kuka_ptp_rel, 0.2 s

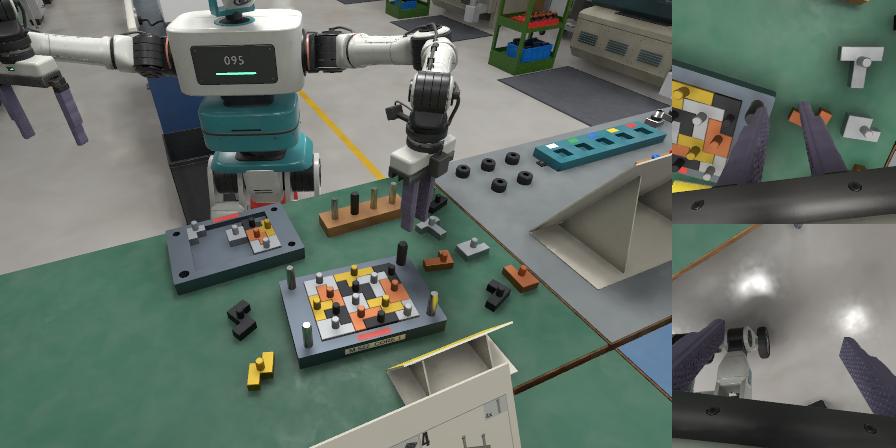R joints 126 73 -95 109 -69 114 -125, 360 -370 218, 0 0 -100, -26 -97 1, 128. L joints 108 47 -106 64 102 -94 -123, 556 395 117, -1 -1 -100, -67 74 0, 34. Torso joints 312. Base. Camera 1211 239 638, -78 0 -63, 2 100 -2

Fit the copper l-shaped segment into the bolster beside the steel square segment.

L: PTP_REL {A1 -2.88, A2 -0.55, A3 -0.18, A4 -9.24, A5 -0.78, A6 1.29, A7 -14.88}
